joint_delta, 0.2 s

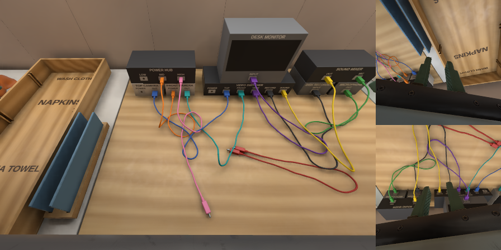R joints 150 75 -93 113 100 -96 24, 464 -387 233, 25 7 -97, -26 97 0, 32. L joints 135 76 -76 111 103 -99 3, 460 390 233, 21 -15 -96, 57 82 0, 29. Torso joints 340. Base. Head 0 53. Camera 211 1 432, 60 0 -80, 0 -100 0

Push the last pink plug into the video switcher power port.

R499501500499500501498500 L500498500500500499502500 B496482500 E500499
